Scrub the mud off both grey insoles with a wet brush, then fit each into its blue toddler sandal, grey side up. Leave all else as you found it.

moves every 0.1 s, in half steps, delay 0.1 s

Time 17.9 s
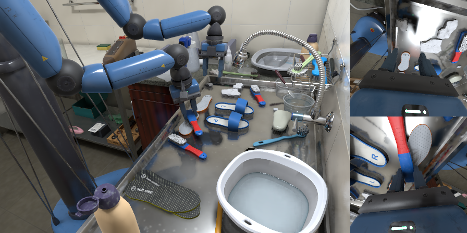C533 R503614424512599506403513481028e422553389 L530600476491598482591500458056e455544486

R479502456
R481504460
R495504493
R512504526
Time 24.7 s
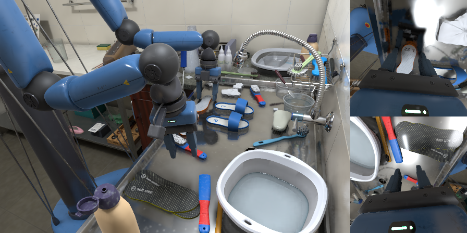C533 R497594352513599503401512512041e415555374 L522618458491598482590500457056e449548480

L500500500500500500496
hold
L500498500500500500496
hold
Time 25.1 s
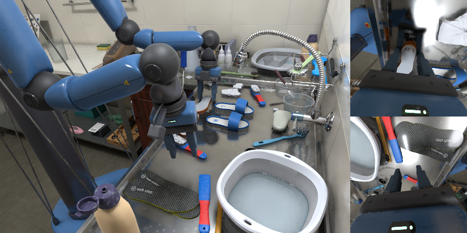C533 R497594352513599503401512512041e415555374 L522618458491598482590500457048e449548480

L498500499500500500496
hold
L500500500500500500496
hold
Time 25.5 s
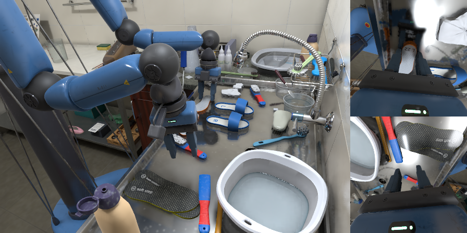C533 R497594352513599503401512512041e415555374 L522618458491598482590500457038e449548480

L500498500500500500496
hold
L499496502500500500496
L499478502
